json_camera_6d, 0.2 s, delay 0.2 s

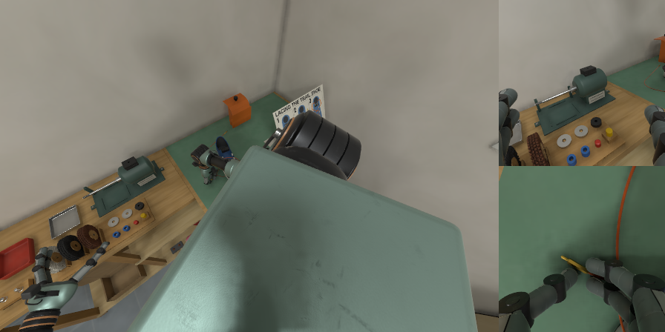R -215 75 941, 0 54 84, 32 -79 51, 8, tips 0 -13 145, 12 12 146, -12 11 146. L -537 260 514, -20 -71 68, 97 -2 26, 126, tips 0 75 145, 12 -74 147, -12 -74 147. Base. Head -62 57. Camera 1649, 0 -54 -84
{"right": {"position": [-0.215, 0.075, 0.941], "rotation": [-0.946, -0.271, 0.176, 0.323, -0.795, 0.514], "gripper": 0.008, "thumb": [0.000, -0.013, 0.145], "index": [0.012, 0.012, 0.146], "middle": [-0.012, 0.011, 0.146]}, "left": {"position": [-0.537, 0.260, 0.514], "rotation": [0.168, -0.709, -0.685, 0.966, -0.019, 0.257], "gripper": 0.126, "thumb": [0.000, 0.075, 0.145], "index": [0.012, -0.074, 0.147], "middle": [-0.012, -0.074, 0.147]}, "base": [0.000, 0.000, 0.000], "head": [-1.089, 0.998]}

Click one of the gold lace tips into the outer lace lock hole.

{"right": {"position": [-0.214, 0.075, 0.942], "rotation": [-0.946, -0.271, 0.176, 0.323, -0.795, 0.513], "gripper": 0.000, "thumb": [0.000, -0.007, 0.145], "index": [0.012, 0.006, 0.146], "middle": [-0.012, 0.005, 0.146]}, "left": {"position": [-0.538, 0.260, 0.514], "rotation": [0.169, -0.708, -0.685, 0.966, -0.019, 0.258], "gripper": 0.126, "thumb": [0.000, 0.075, 0.145], "index": [0.012, -0.074, 0.147], "middle": [-0.012, -0.074, 0.147]}, "base": [0.000, 0.000, 0.000], "head": [-1.087, 0.999]}
